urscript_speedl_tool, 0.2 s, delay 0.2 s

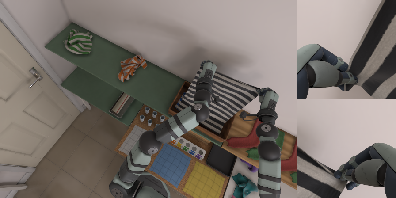R 527 637 347, 12 63 77, 40 -74 54, 0, tips 10 43 103, 18 39 104, 2 46 109, -11 38 102. L 309 643 475, 7 65 76, -34 73 -59, 0, tips 11 -37 105, 18 -43 106, 4 -42 105, -10 -38 102. Base. Camera 1431, 5 91 42, 100 -6 0

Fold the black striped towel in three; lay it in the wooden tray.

speedl(in_tool([-0.018, -0.027, 0.057, 0.19, 0.00, 0.06]), a=5) # right
rq_move(255) # right
set_thumb([0.000, 0.000, 0.000]) # right
set_index([0.000, 0.000, 0.000]) # right
set_middle([0.000, 0.000, 0.000]) # right
set_ring([0.000, 0.000, 0.000]) # right
speedl(in_tool([0.022, 0.023, 0.060, -0.13, 0.00, 0.04]), a=5) # left
rq_move(255) # left
set_thumb([0.000, 0.000, 0.000]) # left
set_index([0.000, 0.000, 0.000]) # left
set_middle([0.000, 0.000, 0.000]) # left
set_ring([0.000, 0.000, 0.000]) # left
set_base([0.000, 0.000, 0.00])
